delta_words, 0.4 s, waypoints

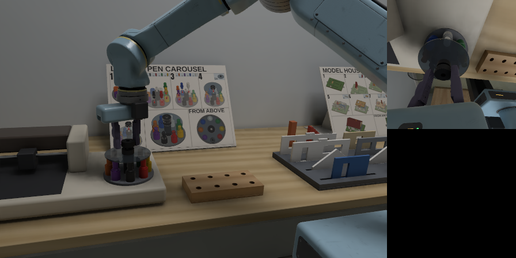R -129 229 661, 1 100 -1, 80 0 60, 35. Camera 358, 1 29 96, 100 -4 0

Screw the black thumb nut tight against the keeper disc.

R left 1 near 1 tipaway 0 close 35
